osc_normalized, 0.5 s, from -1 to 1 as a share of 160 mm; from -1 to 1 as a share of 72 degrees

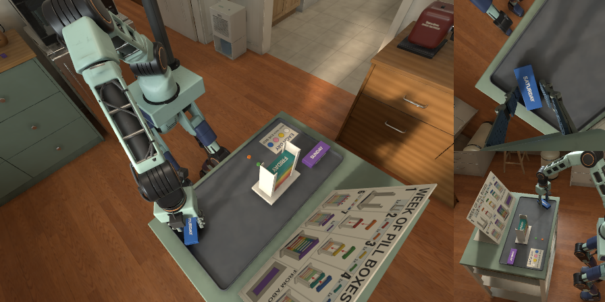R 476 -273 32, 0 0 -100, 63 78 0, 53. Camera 751 -319 717, -44 37 -82, 73 68 -9

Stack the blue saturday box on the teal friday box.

[-0.002, 0.000, 0.004, -0.001, -0.007, 0.000, 0.60]
